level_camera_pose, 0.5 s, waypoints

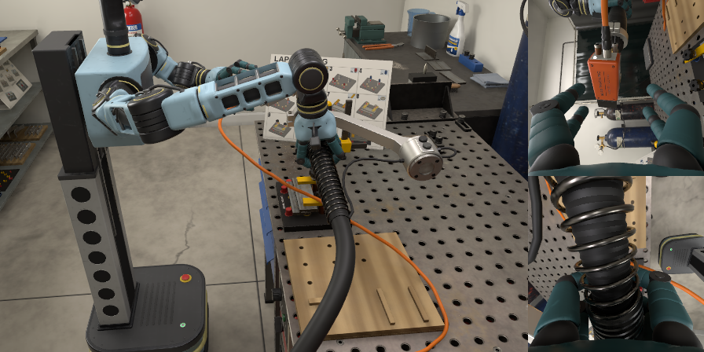R 114 511 865, 17 98 11, -98 16 7, 0, tips 18 -9 125, 19 2 125, -19 7 126, -19 -4 124. L -39 456 1174, 85 -3 -52, 8 99 7, 81, tips 19 48 131, 19 -49 131, -19 -49 131, -19 48 131. Base. Camera 777, -1 53 85, 100 1 0
R529628466517598511402516507000t500500500i500500500m500500500r500500500 L490614543585497448508599507081t500500500i500500500m500500500r500500500 B500500500

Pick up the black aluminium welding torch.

R528625467516598511402515510000t500511495i500481486m500477485r500515489 L489607540587505451502599514081
